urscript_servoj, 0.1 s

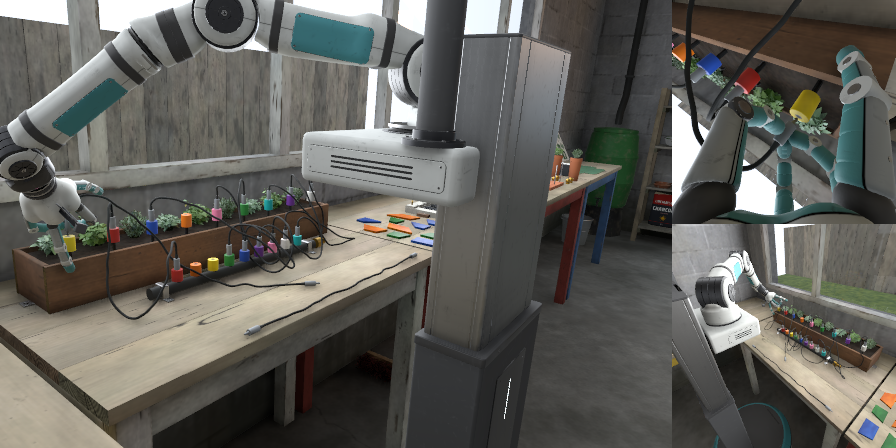R joints -48 73 57 -53 66 40, 648 380 164, 51 -52 -68, 77 63 9, 10, tips 0 -12 132, 89 -29 145, 6 13 132, -7 10 131, -89 -29 145. Torso joints 872. Base. Camera -383 826 455, 59 -77 -25, -78 -62 5
servoj([-0.8363, 1.2716, 0.9918, -0.9199, 1.1560, 0.7000])
rq_move(239)
set_thumb([0.000, -0.012, 0.132])
set_index([0.089, -0.029, 0.145])
set_middle([0.006, 0.013, 0.132])
set_ring([-0.007, 0.010, 0.131])
set_little([-0.089, -0.029, 0.145])
set_torso([0.872])
set_base([0.000, 0.000, 0.0000])

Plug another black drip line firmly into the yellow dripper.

servoj([-0.8293, 1.2504, 1.0147, -0.8767, 1.1204, 0.6806])
rq_move(255)
set_thumb([0.000, -0.007, 0.128])
set_middle([0.004, 0.008, 0.129])
set_ring([-0.003, 0.005, 0.127])
set_little([-0.090, -0.029, 0.145])
set_base([0.000, 0.000, 0.0002])
